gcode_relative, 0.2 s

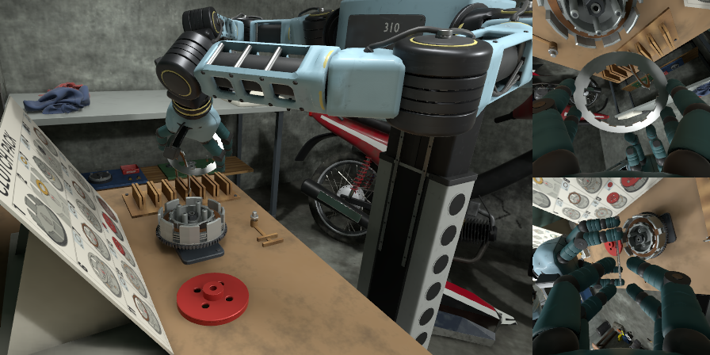R 442 -140 230, 28 62 -73, -34 -65 -68, 11, tips 19 -14 131, 19 14 131, -19 14 131, -19 -14 131. L 465 -79 177, -25 -63 -73, 75 -61 26, 99, tips 20 58 132, 19 -58 132, -19 -58 132, -19 58 133. Base. Camera 689 562 391, -47 -80 -37, -87 49 6

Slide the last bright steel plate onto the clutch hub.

T1 G91 G1 X0.2 Y-14.8 Z-8.3 A-4.4 B5.1 C-9.2 S11.6
T2 G91 G1 X3.1 Y4.9 Z-14.4 A7.9 B-3.4 C-0.8 S84.6
